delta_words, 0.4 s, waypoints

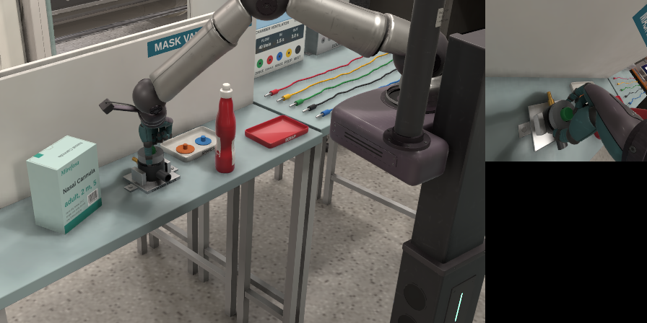R -207 812 1454, 0 100 0, -5 0 100, 38, tips 16 9 125, 15 81 125, 6 43 70, -10 40 62, -21 39 56. Base. Camera 1784, 1 50 87, 100 -3 0

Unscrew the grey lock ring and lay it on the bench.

R up 1 near 1 ccw 58 close 15t501523497i502478496m500500496r500500497l500500498 B500500500
